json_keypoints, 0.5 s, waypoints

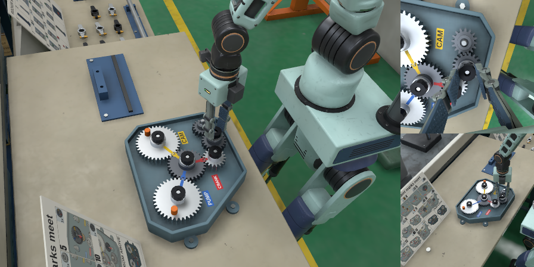R 299 -32 101, 0 0 -100, -91 -41 1, 31. Base. Camera 605 551 828, -27 -60 -75, -94 34 7
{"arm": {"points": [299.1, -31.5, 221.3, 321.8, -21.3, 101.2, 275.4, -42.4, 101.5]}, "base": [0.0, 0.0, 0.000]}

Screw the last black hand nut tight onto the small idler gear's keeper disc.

{"arm": {"points": [298.9, -31.5, 221.4, 316.0, -23.9, 101.3, 281.2, -39.8, 101.4]}}
